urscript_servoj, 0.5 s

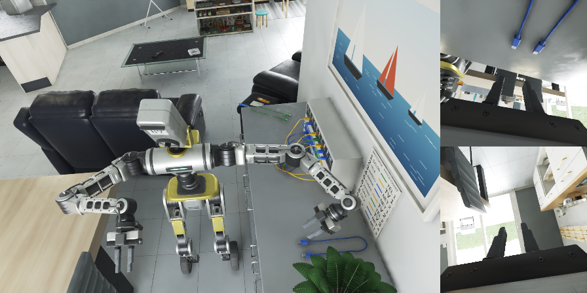R joints 96 47 -81 121 43 -82 74, 537 -160 1203, 87 0 -49, 0 100 0, 30. L joints 112 83 -122 56 141 -100 -111, 366 521 1058, 9 -71 -70, 99 12 1, 38. Torso joints 473. Base. Camera 973 249 2114, -74 -5 -67, 3 99 -10
servoj([1.6809, 0.8274, -1.4054, 2.1174, 0.7491, -1.4383, 1.2945]) # right
rq_move(186) # right
servoj([1.9562, 1.4421, -2.1366, 0.9730, 2.4529, -1.7400, -1.9321]) # left
rq_move(168) # left
set_torso([0.473])
set_base([0.000, 0.000, 0.0000])

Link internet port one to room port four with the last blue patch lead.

servoj([1.6836, 0.8272, -1.4035, 2.1165, 0.7523, -1.4395, 1.2928]) # right
servoj([1.7085, 1.3510, -2.1216, 0.7948, 2.5442, -1.7440, -2.1646]) # left
set_torso([0.472])
